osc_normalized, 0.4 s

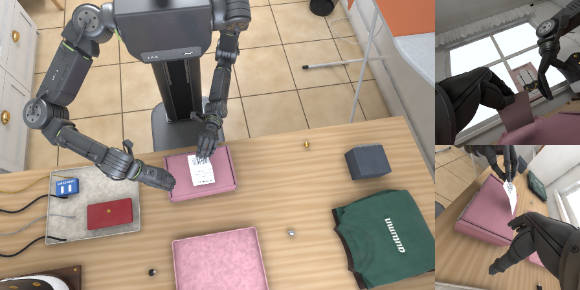R 489 -107 132, 1 -10 -99, 24 97 -10, 81, tips 13 -11 103, 18 89 104, 3 90 105, -11 90 102, -23 87 86. L 435 40 163, 84 -43 -34, -36 2 -93, 0, tips 12 -33 104, 17 -41 105, 4 -42 105, -10 -38 102, -23 -40 92. Base. Camera 744 31 1035, -36 8 -93, 16 99 2

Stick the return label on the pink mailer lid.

[0.000, 0.000, 0.000, 0.000, 0.000, 0.000, -1.00, 0.000, 0.000, 0.000, 0.000, 0.000, 0.000, 0.000, 0.000, 0.000, 0.000, 0.000, 0.000, 0.000, 0.000, 0.000, -0.027, -0.018, -0.172, -0.146, -0.007, 0.068, 0.99, 0.000, 0.000, 0.000, 0.000, 0.000, 0.000, 0.000, 0.000, 0.000, 0.000, 0.000, 0.000, 0.000, 0.000, 0.000, 0.000, 0.000, 0.000]
